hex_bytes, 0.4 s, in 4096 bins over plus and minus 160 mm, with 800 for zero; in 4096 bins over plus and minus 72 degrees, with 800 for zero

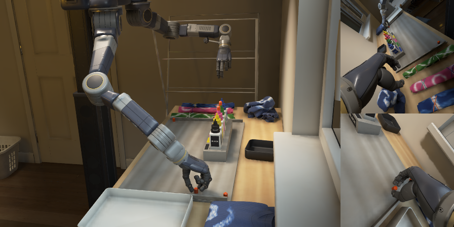R 53 646 1132, 0 100 0, 96 0 29, 17, tips 15 31 124, 24 62 126, 6 63 125, -10 40 66, -22 39 59. L 244 447 1943, 1 100 0, 23 0 97, 37, tips 15 -21 124, 24 -73 125, 6 -73 125, -10 -40 66, -21 -39 59. Base. Camera 674, -2 32 95, 100 5 0

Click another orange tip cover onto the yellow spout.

8007FF832800800800FFF80283E8008017A78018007C38018008008008008008008008008008008008009C2800800800800800800800800800800800800800800800800800800
